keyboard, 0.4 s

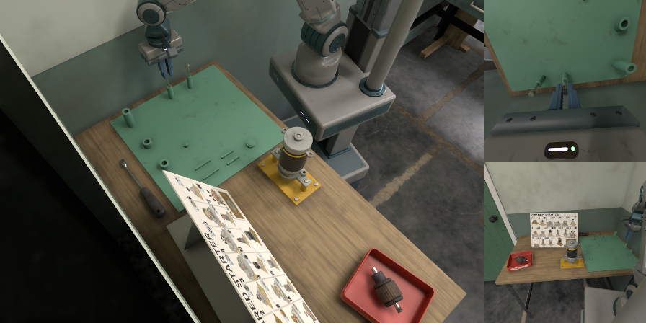R -216 788 787, 0 100 0, -81 0 -59, 9. Camera 910, 1 86 52, 100 -1 0

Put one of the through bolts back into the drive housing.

> d1 r62 s1 x9
